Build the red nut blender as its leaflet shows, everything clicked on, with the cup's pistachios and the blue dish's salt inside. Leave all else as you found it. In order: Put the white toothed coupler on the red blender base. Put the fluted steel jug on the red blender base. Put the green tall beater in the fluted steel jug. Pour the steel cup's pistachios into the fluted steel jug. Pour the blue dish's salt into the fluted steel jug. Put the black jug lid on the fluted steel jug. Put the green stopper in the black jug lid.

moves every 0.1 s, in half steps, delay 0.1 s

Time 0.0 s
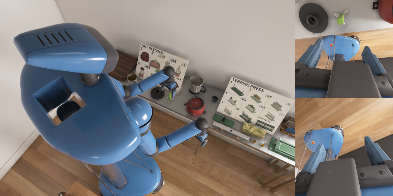C558 R565844386500600500566500425094e492810362 L525842480500600500566500425094e452800454

hold
E510507
E531523
E554539
E563545
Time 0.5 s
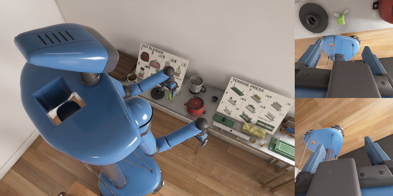C558 R565844386500600500566500425094e492810362 L525842480500600500566500425094e452800454

E550536
hold
hold
hold
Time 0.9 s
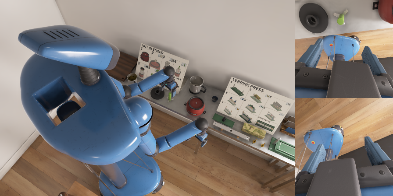C558 R565844386500600500566500425094e492810362 L525842480500600500566500425094e452800454

hold
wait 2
L482502509500498500461
L460504520500494500500
L435508533500488500500
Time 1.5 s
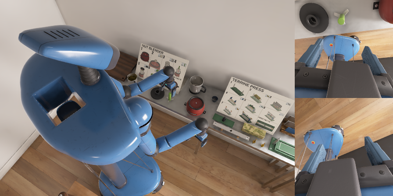C558 R565844386500600500566500425094e492810362 L524843481500600500566500425094e450801454

L416512545500486500500
L407514549500486500500
L405512550500484500500
L406512547501484502500
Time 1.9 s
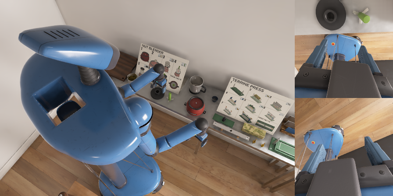C558 R565844386500600500566500425094e492810362 L507845490501600500573499432067e438805454

L406514547501484502500
L407514549501484502500
L405514550501484502500
L405514550501484502500
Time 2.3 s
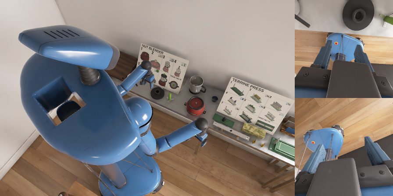C558 R565844386500600500566500425094e492810362 L486848501501600500581500442055e426809452

L404514549500484500500
L405512550500484500500
L405512550501486502500
L405514550501486502500
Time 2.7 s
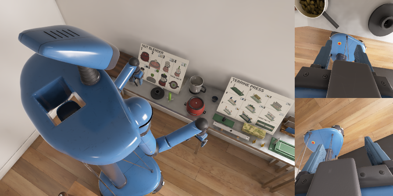C558 R565844386500600500566500425094e492810362 L465851512501600500588499452055e418810450

L405514550501484502500
L405514550500484503500
L405514550500484503500
L406512552501484502500
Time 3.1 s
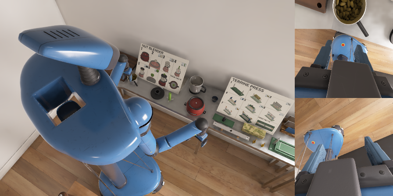C558 R565844386500600500566500425094e492810362 L444854523501600499593499463055e415810450

L406512552501484502500
L404512551501484502500
L404512551501484502500
L405514553501484502500
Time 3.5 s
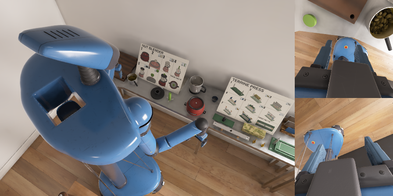C558 R565844386500600500566500425094e492810362 L423857534501600499597499474055e413809456

L405514553501484502500
L406514552501486502500
L408518551501486502500
L411526548501484502500
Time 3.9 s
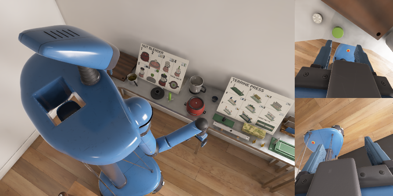C558 R565844386500600500566500425094e492810362 L402860546501600500599499486055e409807466

L421532544501486502500
L444536532501488502500
L470534517501492502500
L490518507
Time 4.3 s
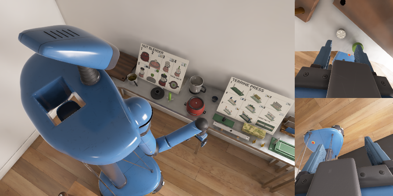C558 R565844386500600500566500425094e492810362 L385867554500600500600500497055e403803477

L498504504
hold
hold
L500518500
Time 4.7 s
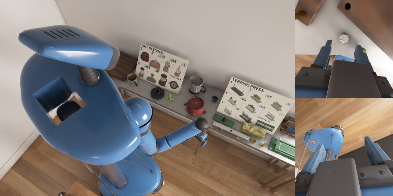C558 R565844386500600500566500425094e492810362 L384870555500600500600500498055e402802478

L500540500
L502550499
L502550499500498500500
L500542500
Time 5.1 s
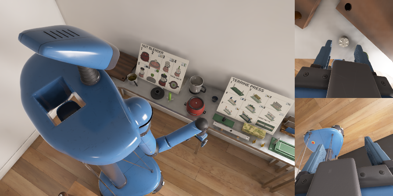C558 R565844386500600500566500425094e492810362 L384877555500600500600500498055e402801479

L500532500
L500518500
hold
L500498500
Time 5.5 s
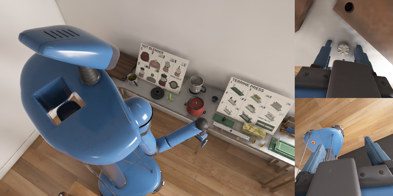C558 R565844386500600500566500425094e492810362 L384885555500600500600500499055e401800482

hold
L500500500500500500460
L500500500500500500460
L500498500500500500460
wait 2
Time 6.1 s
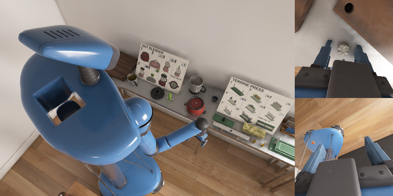C558 R565844386500600500566500425094e492810362 L384885556500600500600500499054e401800482

L499500498500500500460
hold
hold
L500496500
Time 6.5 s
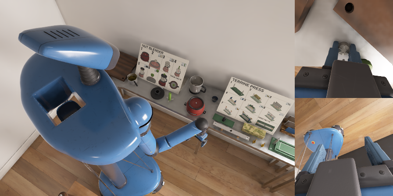C558 R565844386500600500566500425094e492810362 L384885555500600500600500499027e401800482

L500480500500502500500
L502460499
L506434495500506500500
L516412491500510500500
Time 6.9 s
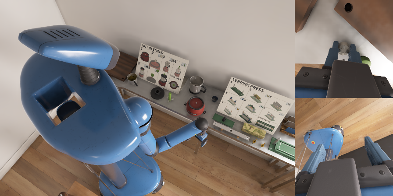C558 R565844386500600500566500425094e492810362 L384880555500600500600500498027e402801480

L532410479499512498500
L549418469497512500500
L565438457498512501500
L578460450499512498500
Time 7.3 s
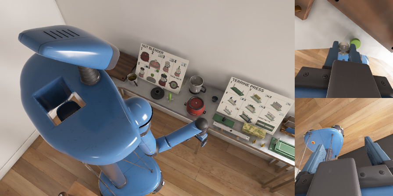C558 R565844386500600500566500425094e492810362 L390861551500600500599500490027e405805472

L586480444499512498500
L589492442499512498500
L589498442499512498500
L589500442499512498500
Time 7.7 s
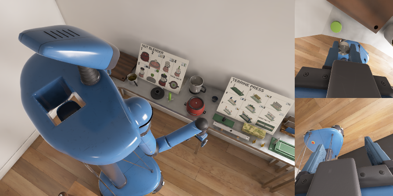C558 R565844386500600500566500425094e492810362 L409855539500600500598500480027e411809460

L589502442499512498500
L590502443500510500500
L590500443500510500500
L589500442499512498500
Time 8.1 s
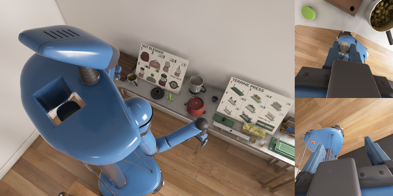C558 R565844386500600500566500425094e492810362 L428855526499600500596501472027e413810449

L589502442499512498500
L589502442499512498500
L589500442499512498500
L590500441499512498500
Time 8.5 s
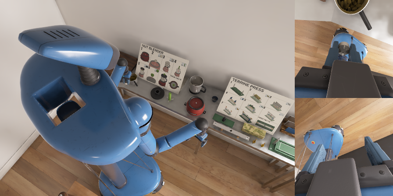C558 R565844386500600500566500425094e492810362 L447855513499600500593501464027e412811443

L590502441499512498500
L590502443499512498500
L590500443499512498500
L590500441499512498500
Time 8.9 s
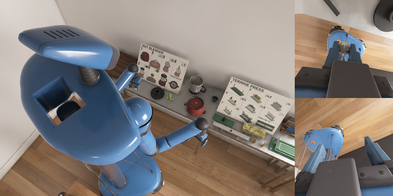C558 R565844386500600500566500425094e492810362 L467855500499600500589501455027e414811443

L590500441499512498500
L590500443499512498500
L590500443499512498500
L590500441499512498500
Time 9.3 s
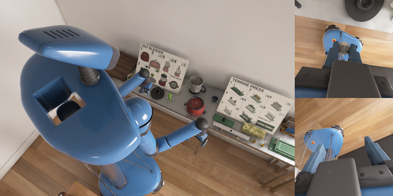C558 R565844386500600500566500425094e492810362 L486855488499600500585501447027e420810446

L590500441499512498500
L592500442499512498500
L592500442499512498500
L590500441499510498500
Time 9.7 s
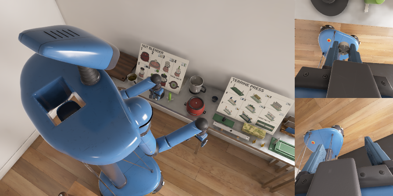C558 R565844386500600500566500425094e492810362 L506855475500600500580500440027e432808448

L589498442500510500500
L589498442500512500500
L587498443499512498500
L581498448499510498500
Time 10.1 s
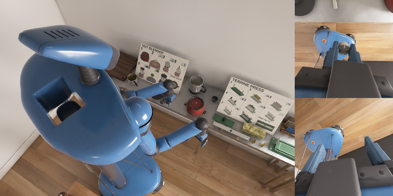C558 R565844386500600500566500425094e492810362 L526855462499600500574501433027e448803447

L562498459499508498500
L541500472499506498500
L519500486
L505498496
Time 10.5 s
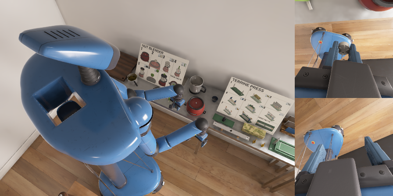C558 R565844386500600500566500425094e492810362 L540855452499600500570500428027e460796445

hold
hold
hold
B503499500
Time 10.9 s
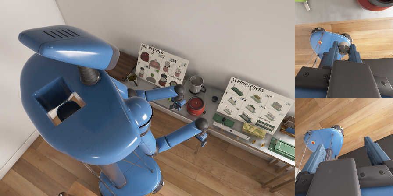C558 R565844386500600500566500425094e492810362 L540855452500600500570500428027e461796445

B509497500
B516494500
R504502502 B522492500
B526491500
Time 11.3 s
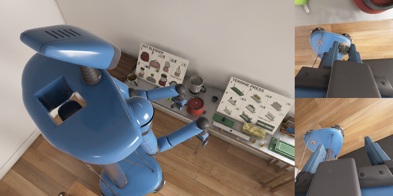C558 R568844387500600500566500425094e496810364 L543855453500600500570500428027e464796446

B530489500
B532488501
B533488501
B533489500
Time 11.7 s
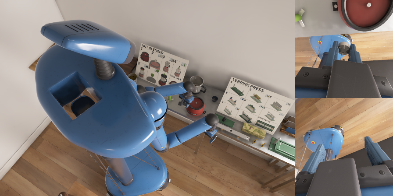C558 R581844392500600500566500425094e509810369 L557855459500600500570500428027e477796451

B532489500
B529489500
B525491500
B521493500
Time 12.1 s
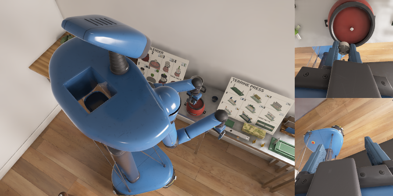C558 R595844398500600500566500425094e523810374 L571855464500600499570500428027e491796457

B515495500
B508497500
hold
hold
